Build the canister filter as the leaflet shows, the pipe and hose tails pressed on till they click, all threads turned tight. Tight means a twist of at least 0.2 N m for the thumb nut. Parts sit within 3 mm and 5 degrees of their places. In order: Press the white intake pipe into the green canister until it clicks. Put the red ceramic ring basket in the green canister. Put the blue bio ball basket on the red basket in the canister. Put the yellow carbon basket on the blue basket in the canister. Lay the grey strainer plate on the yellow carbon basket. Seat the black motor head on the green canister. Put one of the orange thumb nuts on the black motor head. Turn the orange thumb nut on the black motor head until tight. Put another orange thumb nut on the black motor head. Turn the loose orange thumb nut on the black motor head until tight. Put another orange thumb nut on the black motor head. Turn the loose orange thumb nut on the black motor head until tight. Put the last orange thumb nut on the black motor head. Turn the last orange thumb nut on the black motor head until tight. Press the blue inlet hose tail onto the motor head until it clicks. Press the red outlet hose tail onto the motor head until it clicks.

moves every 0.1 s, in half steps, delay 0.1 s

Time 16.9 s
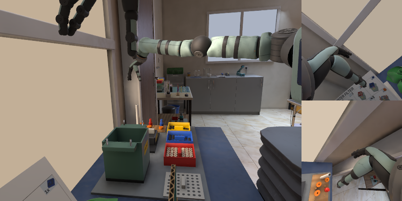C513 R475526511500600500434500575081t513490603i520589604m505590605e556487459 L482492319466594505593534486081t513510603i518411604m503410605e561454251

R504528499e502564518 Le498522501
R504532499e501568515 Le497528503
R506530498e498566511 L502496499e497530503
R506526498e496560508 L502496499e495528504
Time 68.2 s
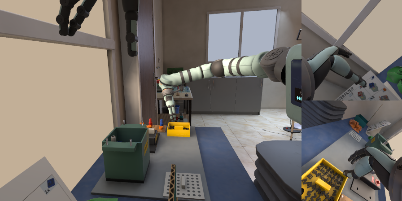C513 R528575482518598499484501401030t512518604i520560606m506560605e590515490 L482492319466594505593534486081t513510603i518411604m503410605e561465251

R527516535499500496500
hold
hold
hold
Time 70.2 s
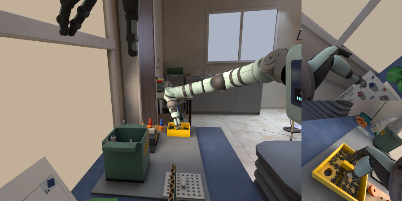C513 R535593492520598497484500401030t512518604i520560606m506560605e589531486 L482492319466594505593534487081t513510603i518411604m503410605e561465251

Rt501505500m500495500
Rt500506500i500493500m500495500
Rt500506500i500493500m500495500
Ri500493500m500495500
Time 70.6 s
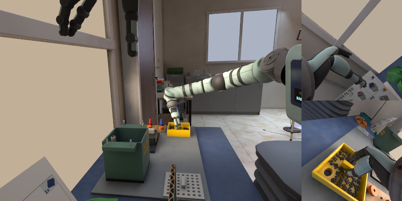C513 R535593492520598497484500401017t513524605i520552606m506555605e589531486 L482492319466594505593534486081t513510603i518411604m503410605e561465251

Rt500505500i500493500m500495500
Rt500502500i500494500m500494500
Rt500501499i500498499m500494500
Ri499499498m500494499
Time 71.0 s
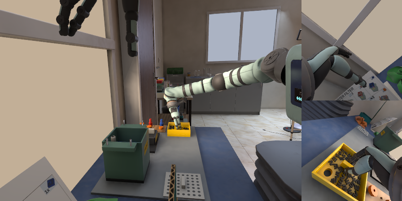C513 R535593492520598497484500401010t513526605i521547607m506549606e589531486 L482492319466594505593534487081t513510603i518411604m503410605e561465251

Rt500507498i499493498m500498499
Rt501515496i498491497m499497498
Rt502521494i498489497m499495497
Rt502521493i497489496m499494496
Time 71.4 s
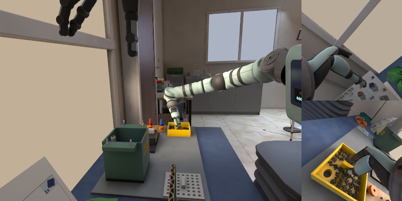C513 R535593492520598497484500401008t513526605i521546607m506547605e589531486 L482492319466594505593534486081t513510603i518411604m503410605e561465251

R501492497
R501470497i497488495m499493496
R501444497
R501430497500502500500
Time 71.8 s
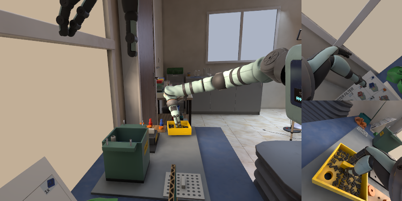C513 R534589492520598497483500401007t511527605i521545606m505548605e590530487 L482492319466594505593534486081t513510603i518411604m503410605e561465251

R499426490500508500500
R483430468500530500500
R467436448500554500500
R461440437498564501500
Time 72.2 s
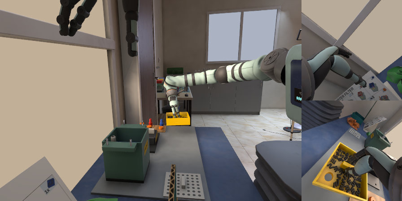C513 R531574487520598494468501405007t511527605i522544606m505548605e595522491 L482492319466594505593534486081t513510603i518411604m503410605e561465251

R458442434498568501500t505520493
R457442432498570501500
R457442432501570502500e522452507
R457442432501568502500
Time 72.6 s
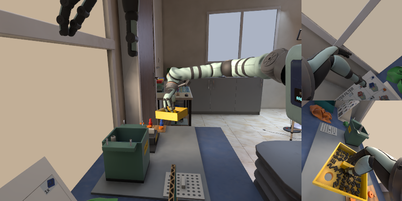C513 R522563473515598485425501433007t511527605i522544606m505548605e603514494 L482492319466594505593534487081t513510603i518411604m503410605e561465252

R459442432499568503500
R459442430499570503500
R457442430499568503500t506520493i495489496m500492496
R457442432499568503500
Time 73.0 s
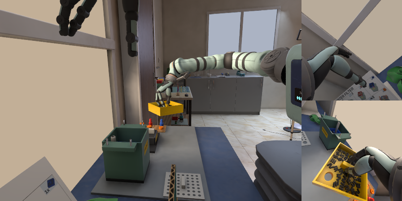C513 R512551458505598481402501479007t511527605i522544606m505548605e603504494 L482492319466594505593534487081t513510603i518411604m503410605e561465252

R459444432498568501500
R457448430499568503500
R457454430501570502500
R457464430501570502500
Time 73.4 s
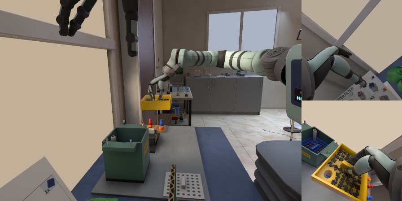C513 R502540444495598480405501530007t513527605i520546607m505547605e590502490 L482492319466594505593534487081t513510603i518411604m503410605e561465252

R459474430501570502500
R459488430500568500500
R459498430500568500500
R459508430500568500500
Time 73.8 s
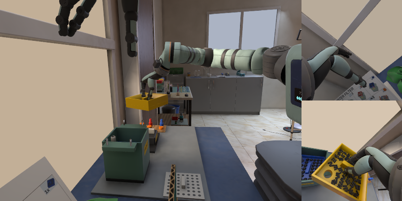C513 R492537429485598486432501574007t513527605i520546607m505547605e567499477 L482492319466594505593534487081t513510603i518411604m503410605e561465252

R461516429500566500500e416464381
R469522436501556497500e441414372
R477518451501546497500e468376359 Le498502501
R477510464501544502500e484396351
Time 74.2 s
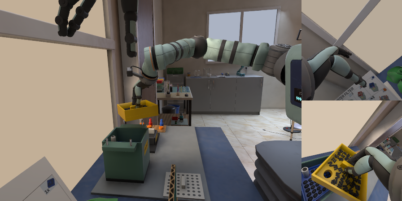C513 R483542414482598494471500596007t513527605i520546607m505547605e550488451 L482492319467594505593534487081t513510603i518411604m503410605e561465251

R472510461501552504500e482454331
R464516451503562501500e478522315
R470510457501544502500e486548363 Le494504502
R488502477499516503500
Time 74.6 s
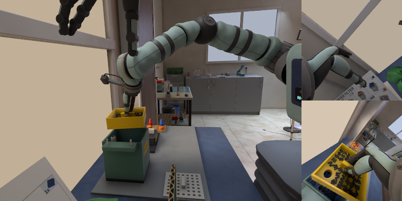C513 R476545405480598503511499599007t513527605i520546607m505547605e546477415 L482491318466594505593534487081t513510603i518411604m503410605e561465251

R502500499
hold
hold
hold
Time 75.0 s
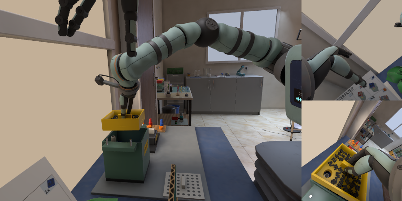C513 R475546403479598503515500599007t513527605i520546607m505547605e545479408 L482492319466594505593534486081t513510603i518411604m503410605e561465252

hold
R505498502
Rt503520493i497487495m500494497
hold
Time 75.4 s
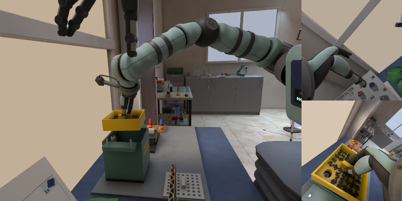C513 R475546403479598503515500599007t513527605i520546607m505547605e545479408 L482492318467594505593534487081t513510603i518411604m503410605e561465251

hold
hold
R506508504500506500500e495514485
R504520505500512500500e496524476
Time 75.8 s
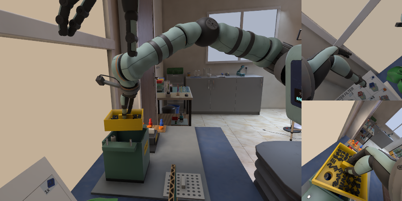C513 R476546404480598503515500599007t512527605i522545606m506548605e545479408 L482492319466594505593534487081t513510603i518411604m503410605e561465251

R504524505502512499500e495532474
R505524507502512499500e494534477
R504508505500508500500e498518488
R505500502e498510494
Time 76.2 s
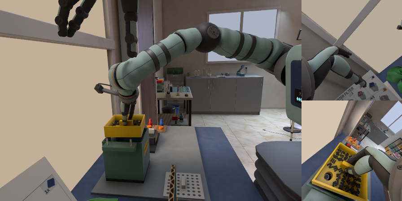C513 R476552404481598506524499597007t512527605i522545606m506548605e545484403 L482492318466594505593534487081t513510603i518411604m503410605e561466251

hold
hold
hold
hold
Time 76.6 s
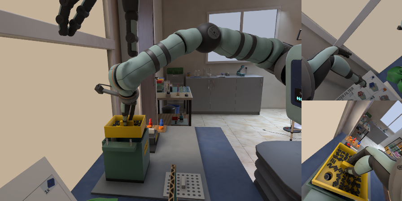C513 R476552405481598506525499597007t512527605i522545606m506548605e545484403 L482492319466594505593534487081t513510603i518411604m503410605e561465251

R503496503t506520493m499492497
R503494503
R503494503
hold
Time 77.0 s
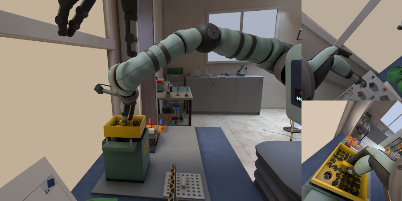C513 R476552405481598506525499597007t513527605i522545606m506547606e545484403 L482492319467594505593534487081t513510603i518411604m503410605e561465251

hold
R504500501499502498500i495487495
R504504501499504496500
R504508501
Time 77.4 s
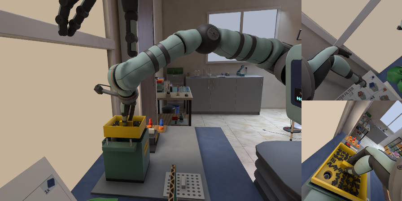C513 R476553405482598506526499597007t513527605i522545606m506547606e545485403 L482492318466594505593534487081t513510603i518411604m503410605e561465251

R503510501
R503512503
R505512502
R504506501
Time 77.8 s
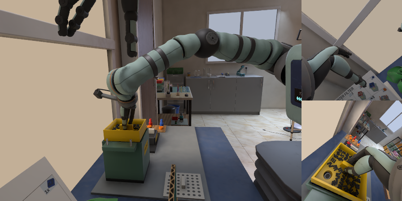C513 R476556405483598506526499596007t513527605i522545606m506547606e544488403 L482492319466594505593534487081t513510603i518411604m503410605e561465251

hold
hold
hold
R505514502502500499500
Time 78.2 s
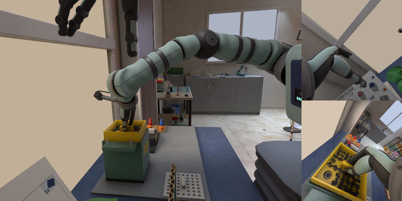C513 R476557404482598506526499596007t513527605i522545606m506547606e544489402 L482492318466594505593534487081t513510603i518411604m503410605e561465251

R505534502501500497500
R503540503
R503538503500498500500
R505528502500498500500
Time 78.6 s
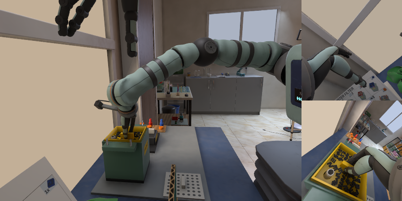C513 R476565404484598506526498597007t513527605i522545606m506547606e543495402 L482492318466594505593534487081t513510603i518411604m503410605e561465251

R507520502
R504514501
R504512501
hold
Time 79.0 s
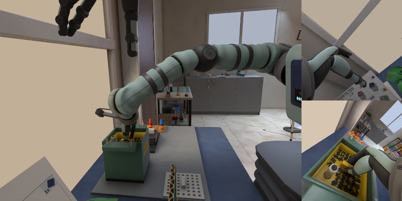C513 R476570404484599506525498597007t513527605i522545606m506547606e543499402 L482492319466594505593534487081t513510603i518411604m503410605e561465251

hold
R503498503
hold
hold
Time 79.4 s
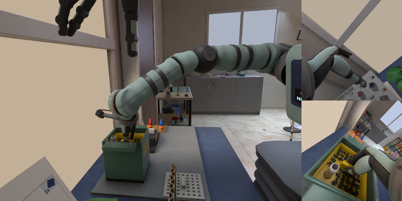C513 R476570404484598506525498597007t513527605i522545606m506547606e543500402 L482492318466594505593534487081t513510603i518411604m503410605e561465251

Rt504515495i496490496m499494497
Rt501505499i499497499m500498499
Rt500499500i500501500m500501500
Rt500499500i500501500
Rt500498500i500502500m500502500
Rt500498500i500502500m500503500
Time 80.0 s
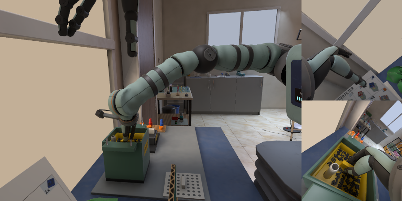C513 R476570404484599506525498597010t513525605i522546607m506548606e542500402 L482492318466594505593534487081t513510603i518411604m503410605e561465251

Rt500495500i500506500m500506500
Rt500491499i499514499m500510499
Rm499510499
Rt500496499m499507500
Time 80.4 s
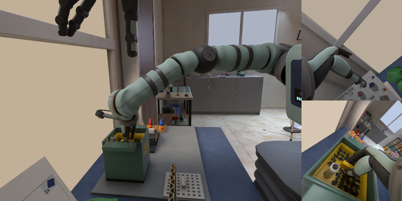C513 R476571404484599506525498597024t513519605i521555606m506556605e542500402 L482492318466594505593534487081t513510603i518411604m503410605e561465251

Rt500501500
Rt500502500i499501500
hold
hold
R505488502
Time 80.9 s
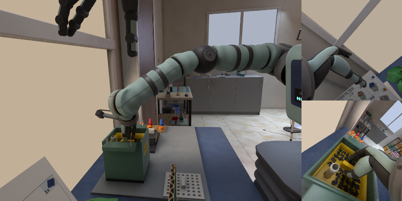C513 R476571404484599506525498597031t513518604i520561606m505561605e542500402 L482492318466594505593534487081t513510603i518411604m503410605e561465251

R505452502
R507418502500498500500
R521422495499482498500
R540444486501464496500e517406530 Le498500501
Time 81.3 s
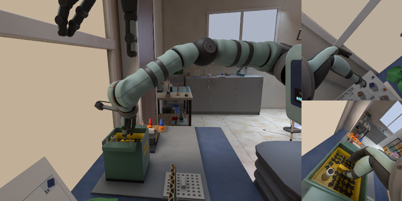C513 R476561405484598506525498597030t513518604i520561606m505561606e543492403 L482492319466594505593534487081t513510603i518411604m503410605e561465251

R553468477502448493500e518418540
R562490470500438494500e523428541
R566502471499434492500
R566506471501434491500
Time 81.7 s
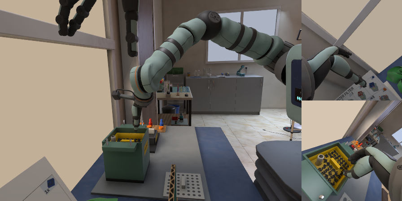C513 R486554399486599502488497599030t513518604i520561606m505561606e548472410 L482492318466594505593534487081t513510603i518411604m503410605e561465251

R566512471501434491500
R566518471501434491500
R566528471502434493500
R564542471504434492500
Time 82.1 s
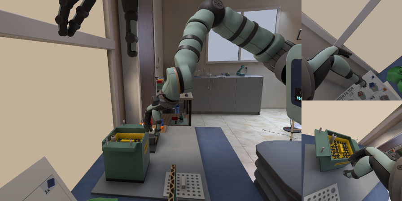C513 R502558391493600497436497576030t513518604i520561606m505561606e552463418 L482492318466594505593534487081t513510603i518411604m503410605e561465251

R562562470504436494500
R564580469504436494500e468562524
R564592469504436494500e456600551
R557590474503442497500e459624565
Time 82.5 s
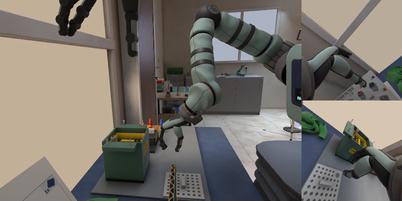C513 R515571385498600499409499542030t513518604i520561606m505561606e549470420 L482492318466594505593534487081t513510603i518411604m503410605e561465251

R535556486499464498500e478586546
Re494534519
hold
hold
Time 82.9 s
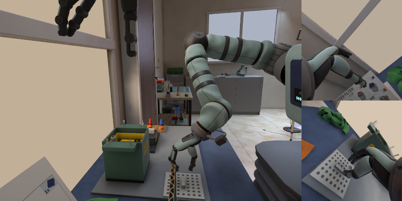C513 R522584381500600500401500515030t513518604i520561606m505561606e543486429 L482492319466594505593534486081t513510603i518411604m503410605e561465251

hold
hold
R499498504
R499498504
